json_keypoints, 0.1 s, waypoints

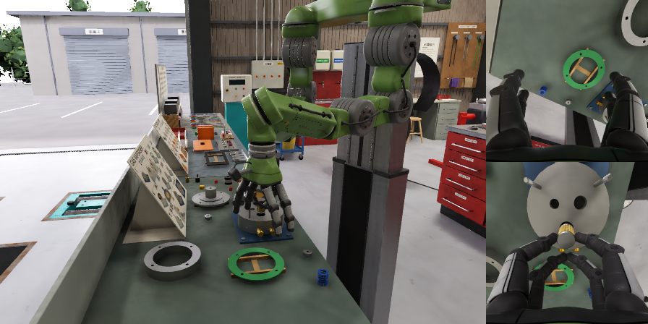R 394 23 111, -1 0 -100, -93 37 1, 23, tips 18 -20 146, 18 19 146, -18 5 146, -18 -6 146. L 538 240 184, 0 -1 -100, 15 -99 1, 126, tips 18 74 147, 18 -74 147, -18 -74 147, -18 74 147. Base. Camera 923 827 519, -48 -83 -28, -87 50 -1
{"right": {"points": [394.5, 23.2, 230.5, 413.5, 15.2, 110.4, 373.8, 30.9, 110.7], "thumb": [18.4, -19.9, 146.3], "index": [18.4, 18.8, 146.2], "middle": [-18.4, 5.2, 145.7], "ring": [-18.4, -6.1, 145.6]}, "left": {"points": [538.1, 240.4, 303.8, 548.5, 167.3, 184.3, 527.3, 311.9, 183.4], "thumb": [18.4, 74.0, 146.6], "index": [18.4, -74.1, 146.5], "middle": [-18.4, -74.1, 146.5], "ring": [-18.4, 74.1, 146.5]}, "base": [0.0, 0.0, 0.000]}

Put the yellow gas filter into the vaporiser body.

{"right": {"points": [393.3, 20.9, 230.5, 405.7, 16.1, 110.4, 379.6, 26.5, 110.6], "thumb": [18.4, -10.8, 143.4], "index": [18.4, 7.0, 141.9], "middle": [-18.4, -5.8, 140.5], "ring": [-18.4, 4.9, 140.4]}, "left": {"points": [537.0, 238.2, 304.4, 547.4, 166.3, 184.2, 526.8, 310.9, 184.7]}, "base": [0.3, -0.2, 0.000]}
